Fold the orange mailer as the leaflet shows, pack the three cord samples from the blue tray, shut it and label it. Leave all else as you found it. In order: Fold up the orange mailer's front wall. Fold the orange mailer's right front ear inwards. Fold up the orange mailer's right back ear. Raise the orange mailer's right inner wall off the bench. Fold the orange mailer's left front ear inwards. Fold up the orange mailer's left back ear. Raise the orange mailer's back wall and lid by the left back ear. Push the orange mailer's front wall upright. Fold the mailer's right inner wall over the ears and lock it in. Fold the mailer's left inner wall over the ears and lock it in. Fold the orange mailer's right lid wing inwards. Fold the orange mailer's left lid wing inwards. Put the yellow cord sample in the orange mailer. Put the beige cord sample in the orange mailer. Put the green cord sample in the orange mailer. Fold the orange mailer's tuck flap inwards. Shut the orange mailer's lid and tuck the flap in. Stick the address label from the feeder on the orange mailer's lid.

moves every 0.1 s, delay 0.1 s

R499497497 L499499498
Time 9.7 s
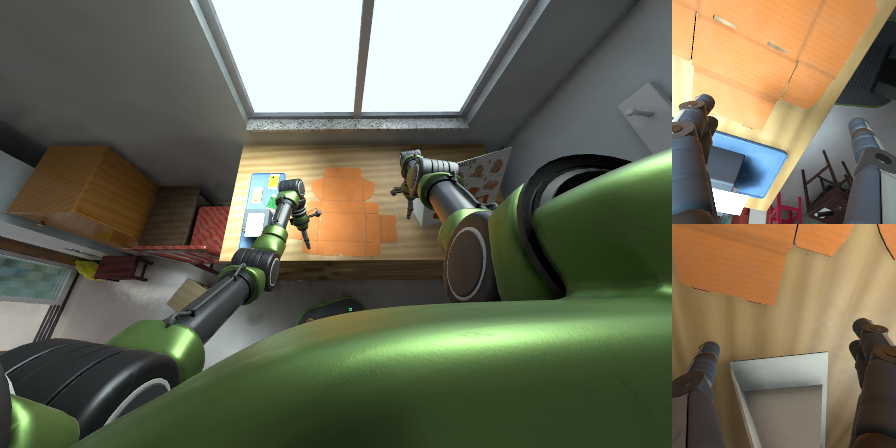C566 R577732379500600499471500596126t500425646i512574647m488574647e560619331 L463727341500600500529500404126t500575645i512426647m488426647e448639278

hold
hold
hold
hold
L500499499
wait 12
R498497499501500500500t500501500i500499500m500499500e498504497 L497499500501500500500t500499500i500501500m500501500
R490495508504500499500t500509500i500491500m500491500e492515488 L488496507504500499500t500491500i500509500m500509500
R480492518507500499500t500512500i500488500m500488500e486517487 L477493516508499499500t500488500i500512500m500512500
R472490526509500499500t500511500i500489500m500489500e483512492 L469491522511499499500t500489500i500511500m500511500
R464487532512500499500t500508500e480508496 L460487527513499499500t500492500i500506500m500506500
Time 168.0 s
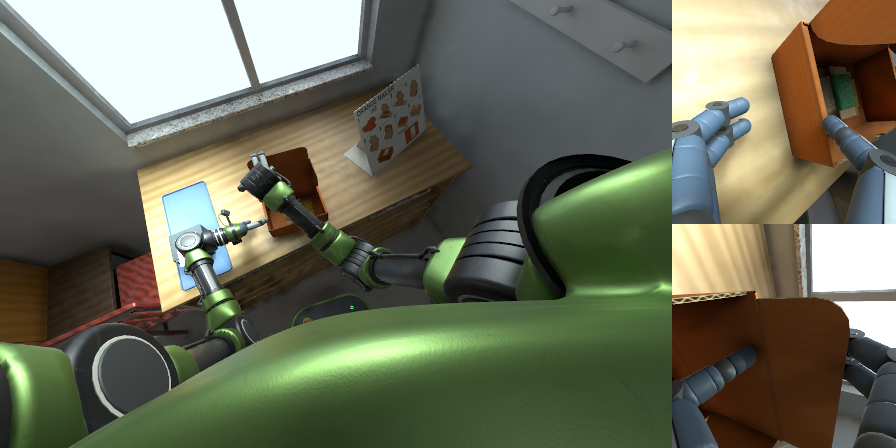C566 R436656373469533589489406531048t500467629i512532631m488532631e517646283 L420700339537570562589454500071t500548645i512459646m488460647e435654237

R507497487544500516500 Lt500489501
R506499487543500516500 Lt500488500
R504504489535499513500t500501501 Lt500488500
R502510492526498509500 Lt500487500
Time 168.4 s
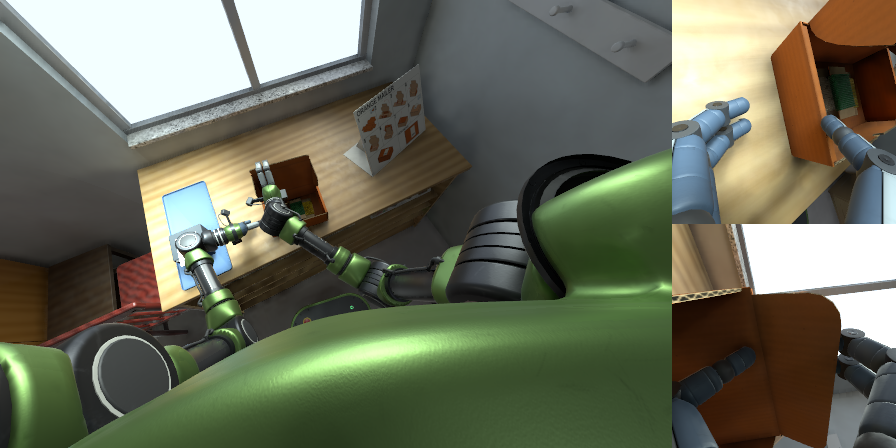C566 R438655370469484594505401485049t500466629i512532631m488532631e529652272 L420700340537569562588453500070t500546645i512459646m488460647e435654238

R501515493520499507500m500499499 Lt500487500
R501518493519499506500i500500499 Lt500487500
R502522494517500506500 L502508499t500487500
R501522495513499504500t500497502i500498499m500497499 Lt500487500
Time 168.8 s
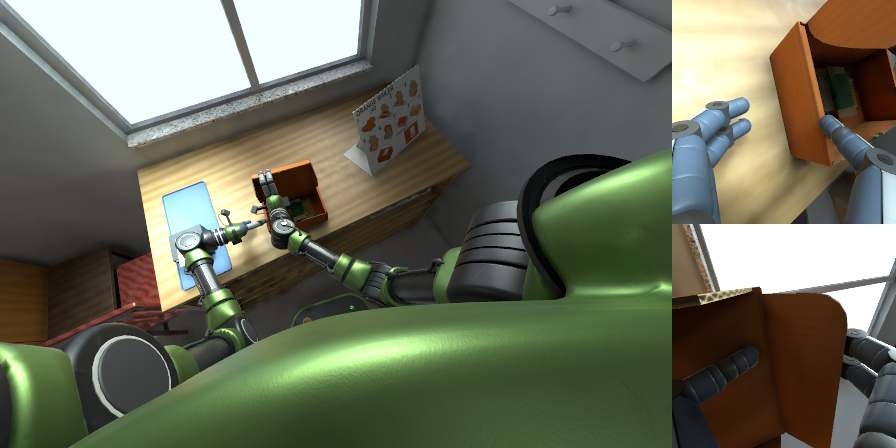C566 R438658368470460586513409462048t500469629i512534631m488534631e531652270 L420700340537569562588453500068t500544645i512459646m488460647e435654238

R502524495500500500500 Lt500487500
R503524495487500496500t500497501i500496499m500495499 Lt500486500
R503524495479501493500t500499500i500495499
R502524497477500492500t500500499m500494499
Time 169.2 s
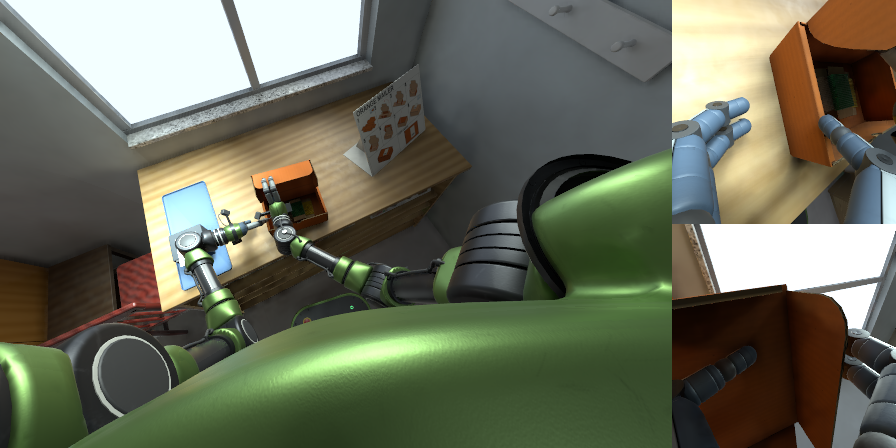C566 R438666366469464588512407466052t500466631i512535631m488535631e531652269 L420700340537569562588453500067t500543646i512459646m488460647e435654238

R501524499478500492500i500494498m500494499
R500522502480500493500m500494498 Lt500486499
R499516503486500495500i500494498m500494498
hold
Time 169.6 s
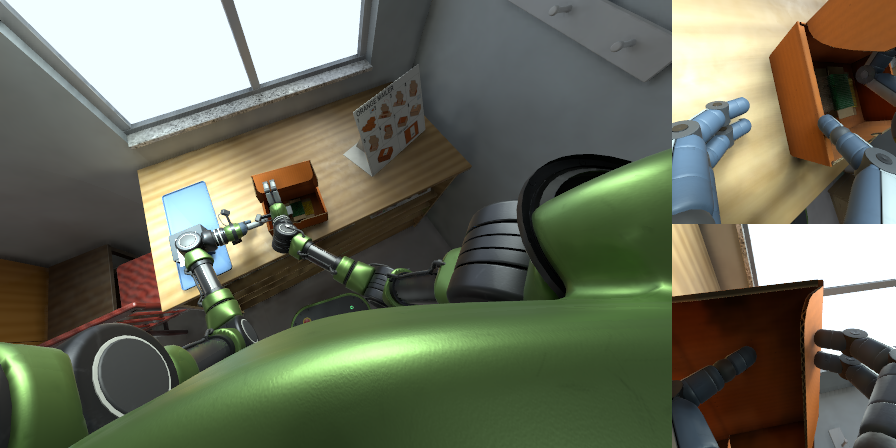C566 R438672366467484593506401485050t500467630i512533630m488534631e532653269 L420700340537569562588453500067t500543645i512459646m488460647e435654238

Ri500495499m500494499
hold
R501502501
Ri500497500 Lt500486500
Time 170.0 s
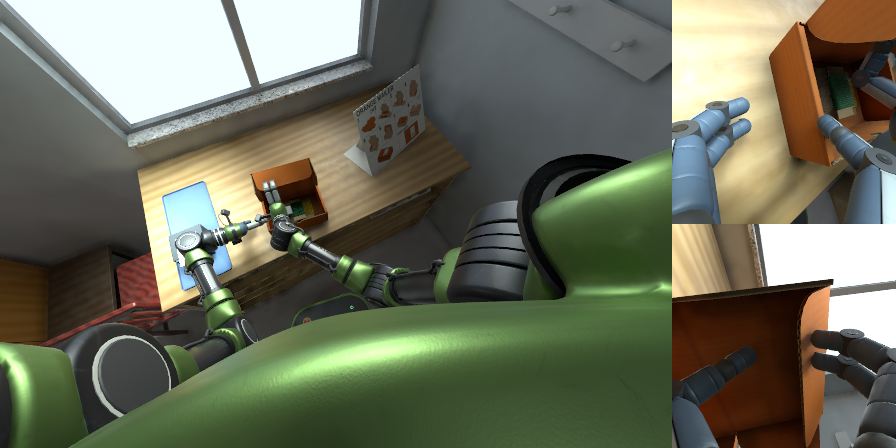C566 R438674366467488594504401489047t500467630i512531630m488531630e532652269 L420700340537569562588453500066t500542645i512459646m488460647e435654238

hold
Ri500498500
R504495495494501497500t500492511i500507512m500505512
R508482484483501494500t500485516i500518519m500516519
R508469481473501490500t500486513i500519517m500517517
R503462489467500489500i500514509m500513509
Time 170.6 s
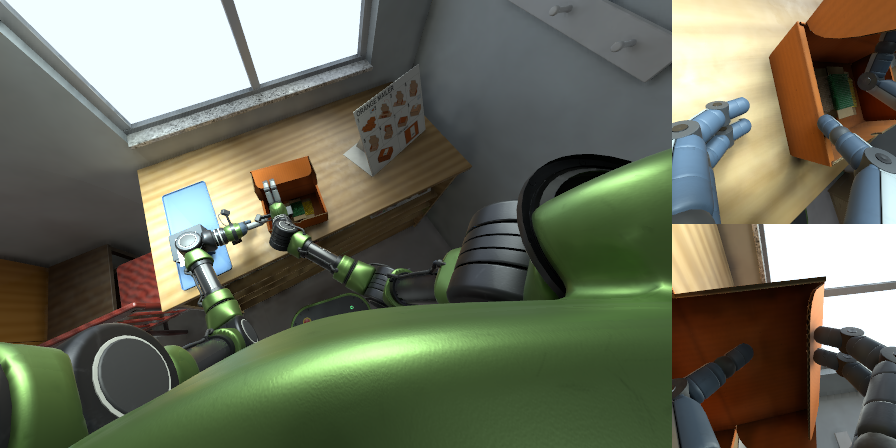C566 R440671363468498595500400498070t500456642i512543645m488542645e533653268 L420700340537569562588453499066t500543646i512459646m488460647e435654238

R497466503465499488500t500495502i500504501m500507503
R491475517464499488500i500500498m500502499 Lt500486499
R490490523466498488500m500499497 Lt500486499
R491503522470499489500
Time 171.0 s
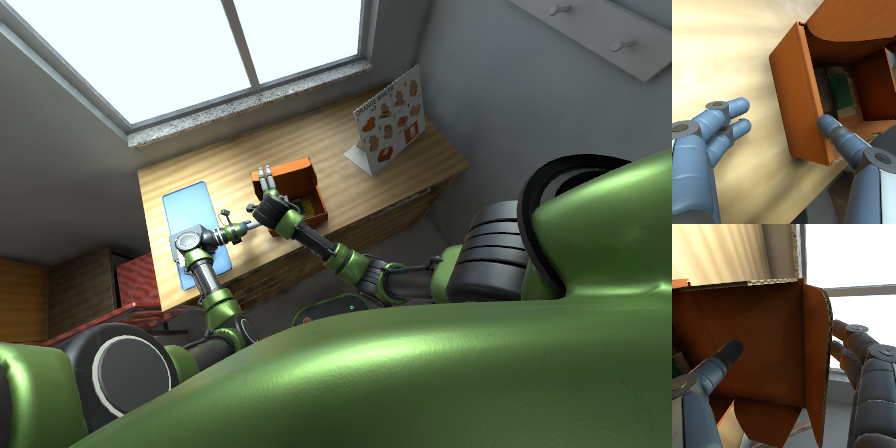C566 R439662364470538587488408536085t500449645i512550648m488551649e520649279 L420699340537569562588453499066t500542646i512459646m488460647e435654238

R497514509475499491500i500500499
R503520491478500493500
R510520473483500494500
R515515459487500496500
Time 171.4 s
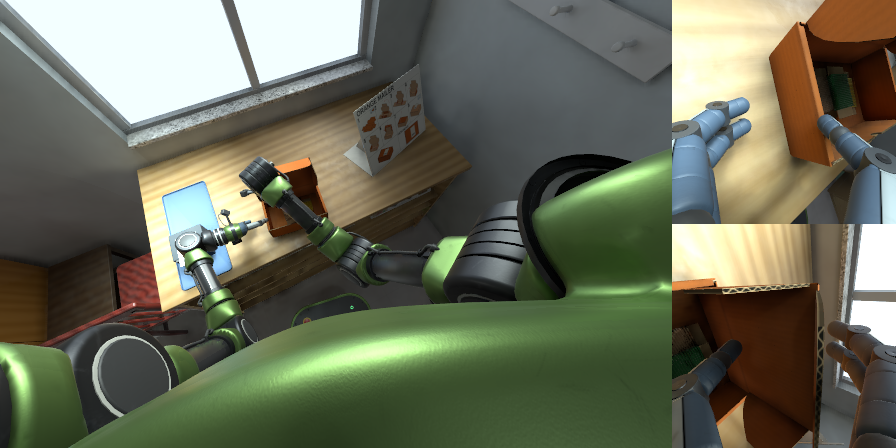C566 R438666367474562574479422559084t500449645i512550647m488550647e514644286 L420700339537569562588453499066t500542646i512459646m488460647e435654237

R518513451491500497500
R519514448492500498500
R519519449493500498500
R517524452492500499500i500498500m500498500
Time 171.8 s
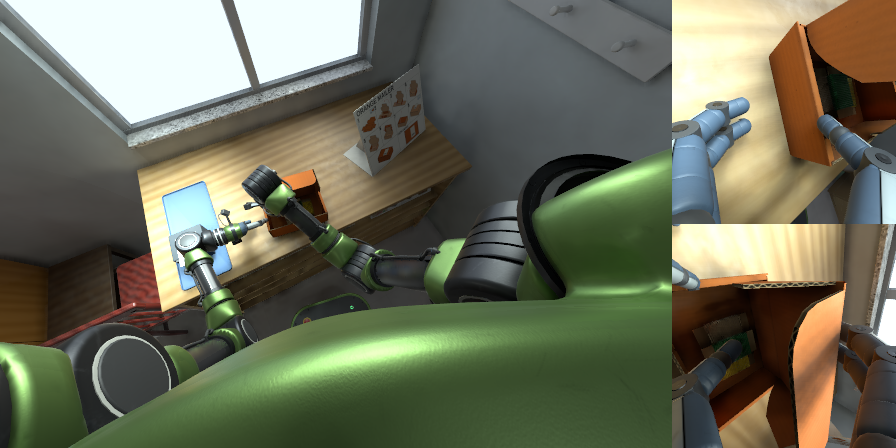C566 R443671352477572565476431568086t500449645i512551646m488551647e519647281 L420700339537569562588453499066t500542646i512459646m488460647e435654237

R516529456491500499500
R514532461490500498500i500497500
R512535467490500497500m500497500
R510536473489500496500i500496500m500496500 Lt500486499
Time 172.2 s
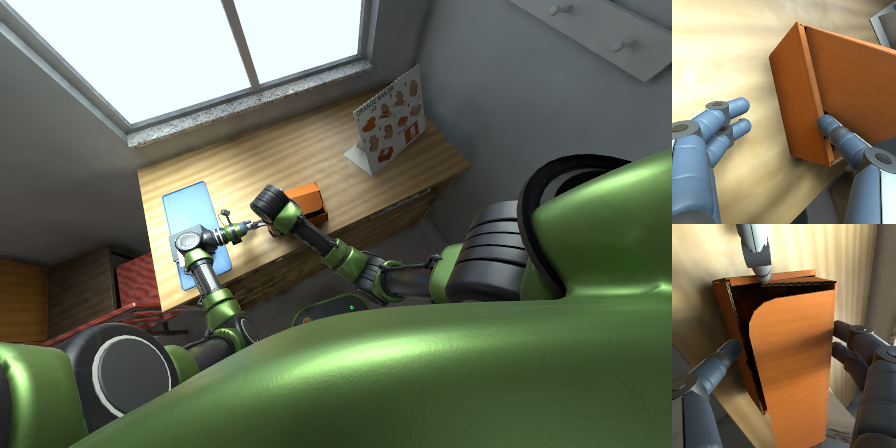C566 R448680337478578558475438574086t500449645i512552646m488552647e526651274 L420700339537569562588453499066t500542646i512459646m488460647e435654238

R507530481491500496500m500496500
R504518489i500496500m500496500
Rm500496500
Rm500496500
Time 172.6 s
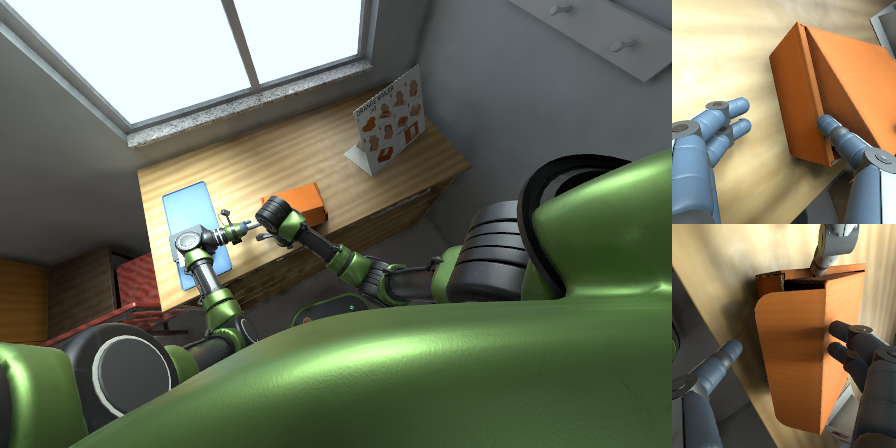C566 R451691329481585550473447580085t500449645i512550646m488551646e529652272 L420700339537569562588453499065t500542645i512459646m488460647e435654238

hold
Ri500497501
Rt500504500
R501496501501500501500t500512492i500499501m500499501 Lt500487499
R501491501502501502500t500512491
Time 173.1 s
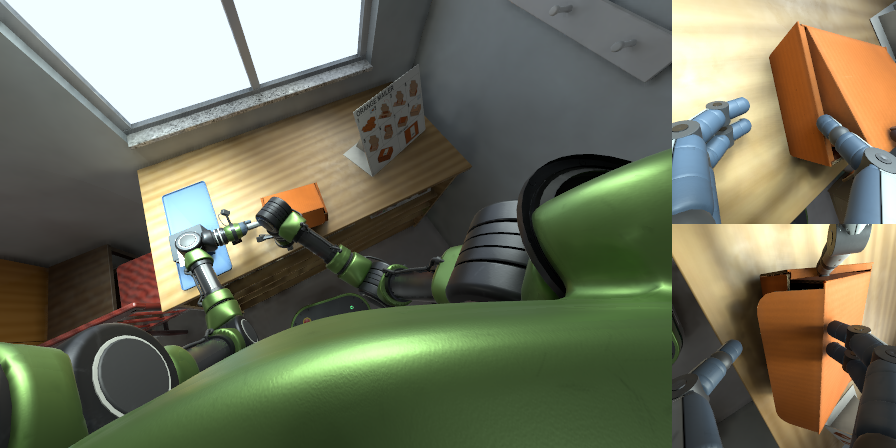C566 R451691329481585549473447580082t500451645i512549647m488549646e529652272 L420700339537569562588453499065t500542645i512459646m488460647e435654238

R501484502504501503500t500514485i500501499
R500478503506501504500t500512490m500500499
R499473505507500505500t500503502i500496500m500495500
R499471505508500506500t500498507
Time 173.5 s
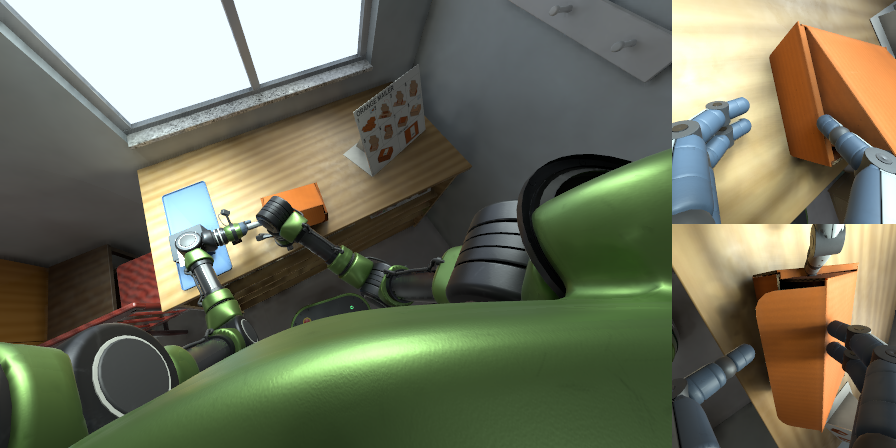C566 R451685330479582554475442578065t500468631i512550646m488550647e530652271 L420700339537569562588453499066t500542645i512459646m488460647e435654238

R498469507508500506500t500500501i500493500m500492500
R498469508508500505500
R497468509508500505500t500503496i500496500m500495500
R497468510509500505500t500503496i500496500m500495500
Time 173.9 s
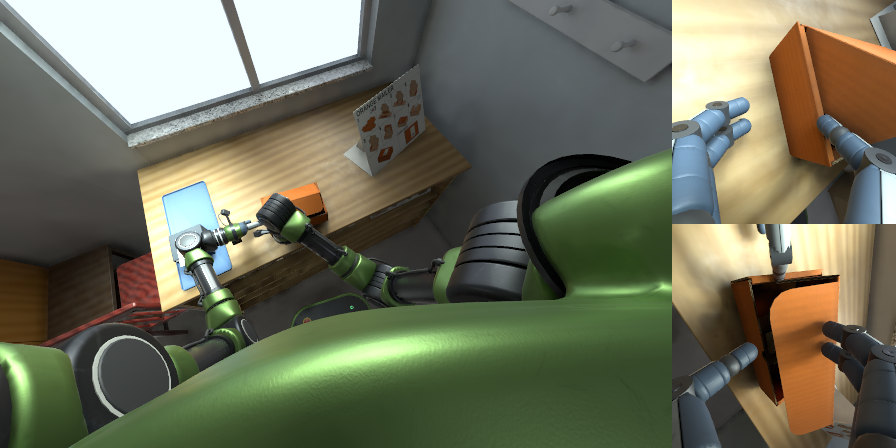C566 R451675332474575561479434572059t500468634i512544646m488543646e531652270 L420700340537569562588453499065t500542645i512459646m488460647e435654238

R496469512509501504500t500504497i500495500m500495500
R495470513509501503500t500499496i500498495m500499495
R494473515508500502500t500500498i500491484m500492484 Lt500488500
R495477514507500502500t500500499i500492485m500492485
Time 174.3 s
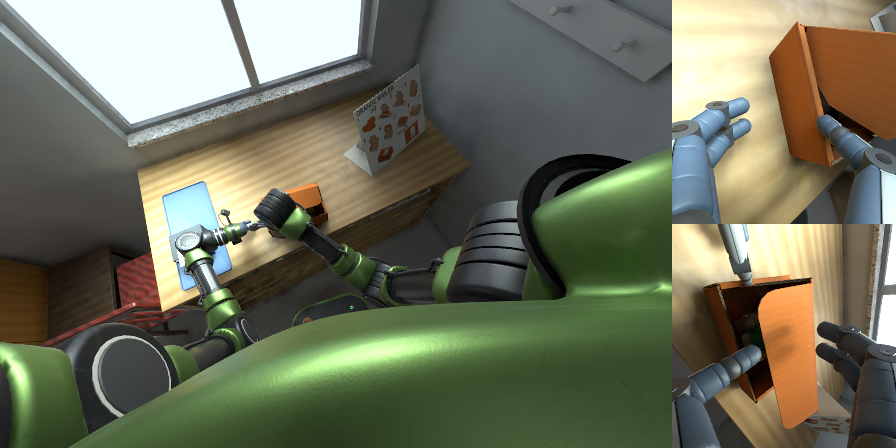C566 R449666336471568567483427566051t500471631i512539646m488539646e530652271 L420700340537569562588453499065t500542645i512459646m488460647e435654238

R497485511i500491489m500491489
Rt500508497i500499502m500499502
Rt500501500i500499499m500499499
Ri500498499m500498499
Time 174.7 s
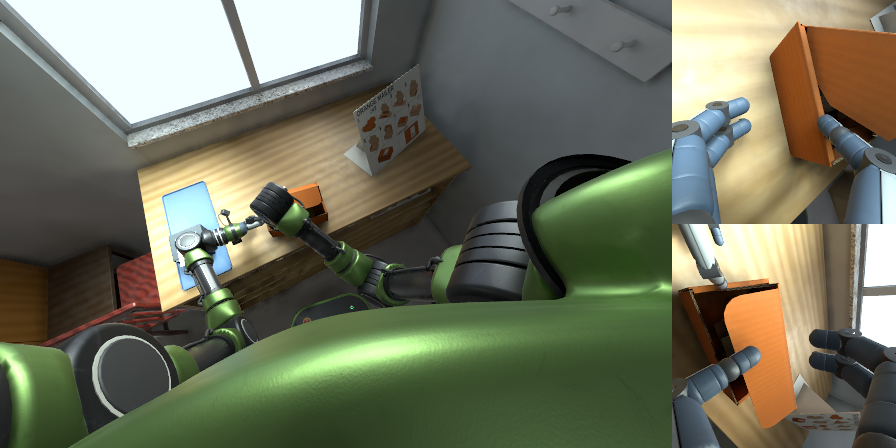C566 R448660340470564571484423562040t500473629i512530633m488530633e527651272 L420700339537569562588453499066t500542645i512459646m488460647e435654238

hold
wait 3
R499501501
hold
hold
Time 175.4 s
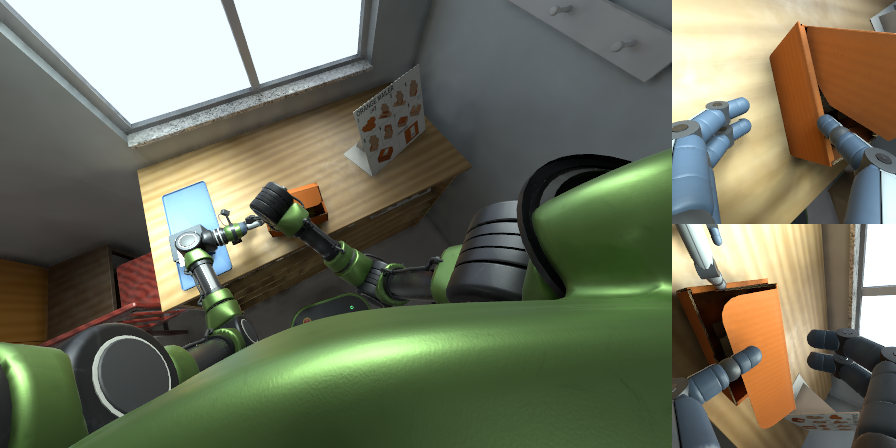C566 R448660340470564571484423562040t500471630i512528631m488528631e527651272 L420700340537569562588453499066t500542645i512459646m488460647e435654238

hold
hold
R497511508498500497500
R494522514496500494500
R496533510492500493500
